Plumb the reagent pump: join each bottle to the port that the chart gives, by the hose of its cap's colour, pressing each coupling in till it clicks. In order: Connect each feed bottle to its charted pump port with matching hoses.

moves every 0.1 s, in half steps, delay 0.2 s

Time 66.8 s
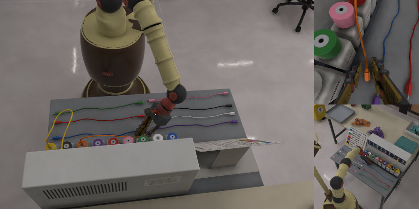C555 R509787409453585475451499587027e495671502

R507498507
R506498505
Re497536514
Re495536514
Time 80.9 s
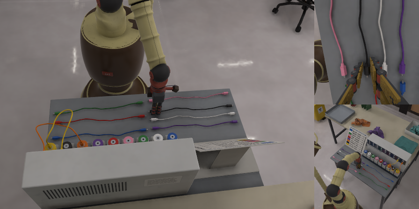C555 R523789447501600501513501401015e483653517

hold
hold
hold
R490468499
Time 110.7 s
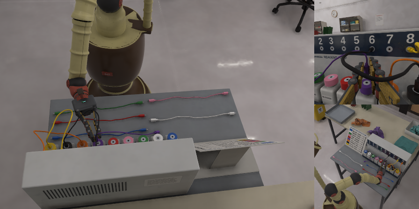C555 R461752388541499409409500459014e447668512

hold
R500506504500500502500
R499516506502500504500
R499516506
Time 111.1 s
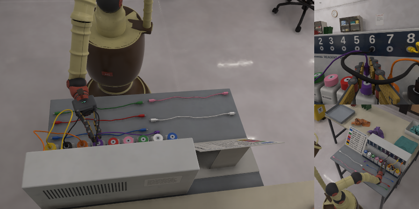C555 R461752388541500409409499459014e447667511

R500510504
R500506502
R500506502
R500508504
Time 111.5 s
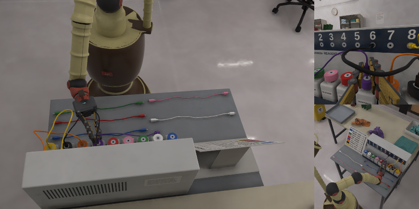C555 R461756388541501409409498459014e447669510

R500506504
R500506504
hold
hold
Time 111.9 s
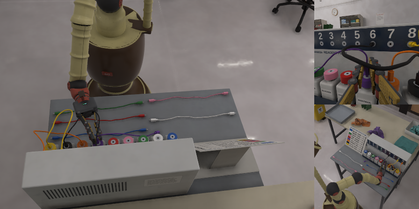C555 R461756388541500409409498459014e447670510

R500510504
R500514504
R500516504
R500518504
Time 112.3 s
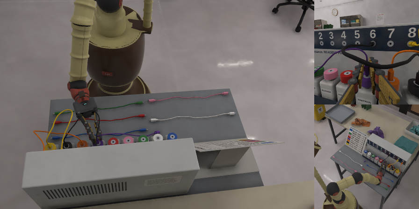C555 R461757388541499409409498459014e447671509

R502520504
R502522504
R501516506
hold
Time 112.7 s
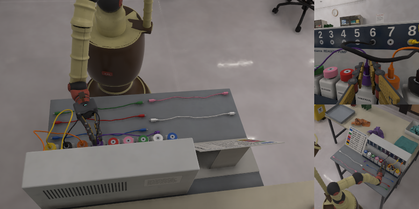C555 R461758388541499409409498459014e446672508

hold
R500506504
R500500502506500501513
R500498502
R500498504
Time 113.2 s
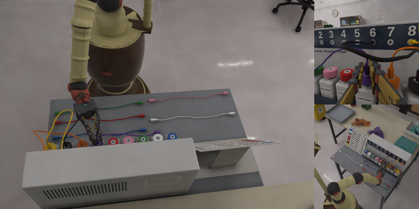C555 R461758388541500409409498459014e446671509

hold
hold
hold
R497494506
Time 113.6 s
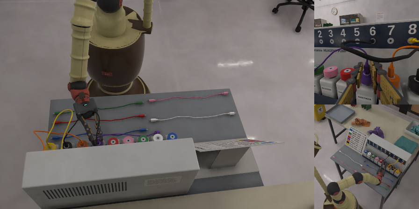C555 R461758388541501409409499459027e447670509

R487494529
R478490558
R475484590498498502500
R480478609495492506500
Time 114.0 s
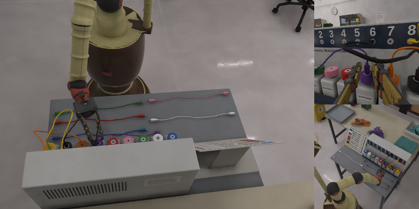C555 R460758392541502409409499459027e446668513

R501474613488470521500
R522470603481450534500
R538472584474440540500
R550474567470436539500
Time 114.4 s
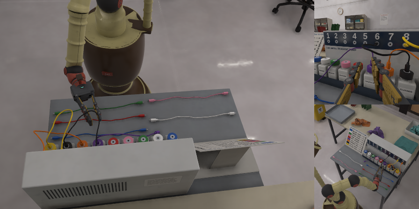C555 R459752417557502418419482444027e442662524

R556474550468434537500
R556476540467436535500
R557482534463436535500
R553486529463434533500
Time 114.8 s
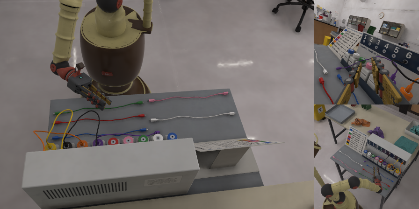C555 R471747428586507450460449424027e440661522

R552490523461434530500
R550494519461436528500
R549498517461436526500
R547498513460436524500
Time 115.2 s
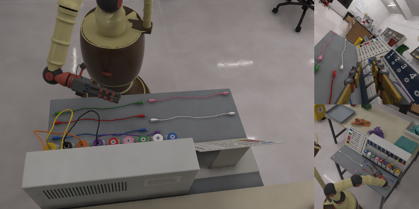C555 R482746433598520491509425435027e442663514

R545502508460436524500
R544504506460436522500
R542504506460436522500
R540506504460436520500
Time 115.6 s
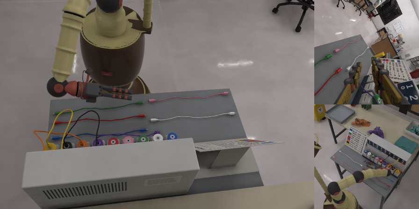C555 R492747435587540528547416473027e448664504

R538506504460436520500
R536508501460436520500
R536508497462436518500
R537510495462434518500
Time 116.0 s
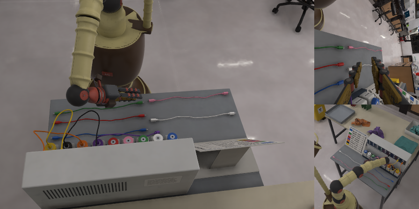C555 R499749435564560547560422519027e459664499

R535512495462434518500
R535510495462434518500
R535512493464434521500
R535512491464434521500
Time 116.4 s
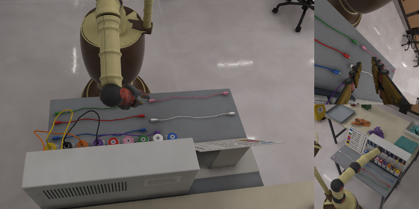C555 R507752434529581551548442566027e472663498

R535512489464434521500
R537512489464434521500
R539514490464434521500
R539518488464436523500
